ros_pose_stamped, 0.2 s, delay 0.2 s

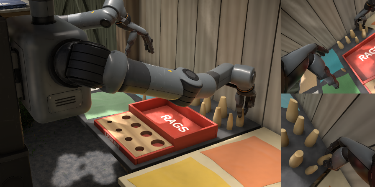R 776 -87 60, 0 1 -100, 87 50 0, 16, tips 17 30 123, 25 64 124, 6 61 124, -13 41 64. L 511 261 257, 0 0 -100, -100 0 0, 96, tips 17 13 122, 29 -106 123, 6 -107 125, -18 -107 121. Base. Camera -249 -1027 722, 47 79 -40, 86 -51 0
right_pose: {position: {x: 0.7761, y: -0.0866, z: 0.0598}, orientation: {x: -0.501, y: -0.865, z: -0.002, w: 0.003}}
right_gripper: {position: 0.0159}
right_thumb: {thumb_x: 0.0171, thumb_y: 0.0299, thumb_z: 0.1230}
right_index: {index_x: 0.0250, index_y: 0.0636, index_z: 0.1245}
right_middle: {middle_x: 0.0056, middle_y: 0.0608, middle_z: 0.1245}
right_ring: {ring_x: -0.0132, ring_y: 0.0405, ring_z: 0.0637}
left_pose: {position: {x: 0.5108, y: 0.2612, z: 0.2574}, orientation: {x: 0.707, y: -0.707, z: 0.000, w: 0.000}}
left_gripper: {position: 0.0960}
left_thumb: {thumb_x: 0.0169, thumb_y: 0.0127, thumb_z: 0.1219}
left_index: {index_x: 0.0291, index_y: -0.1060, index_z: 0.1235}
left_middle: {middle_x: 0.0056, middle_y: -0.1069, middle_z: 0.1246}
left_ring: {ring_x: -0.0180, ring_y: -0.1070, ring_z: 0.1210}
base: {forward: 0.0000, left: 0.0000, turn_left: 0.000}

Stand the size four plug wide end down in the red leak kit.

right_pose: {position: {x: 0.7764, y: -0.0864, z: 0.0616}, orientation: {x: -0.501, y: -0.865, z: -0.002, w: 0.003}}
right_gripper: {position: 0.0010}
right_thumb: {thumb_x: 0.0179, thumb_y: 0.0365, thumb_z: 0.1214}
right_index: {index_x: 0.0250, index_y: 0.0597, index_z: 0.1235}
right_middle: {middle_x: 0.0056, middle_y: 0.0568, middle_z: 0.1227}
right_ring: {ring_x: -0.0132, ring_y: 0.0405, ring_z: 0.0586}
left_pose: {position: {x: 0.5106, y: 0.2613, z: 0.2575}, orientation: {x: 0.707, y: -0.707, z: 0.000, w: 0.000}}
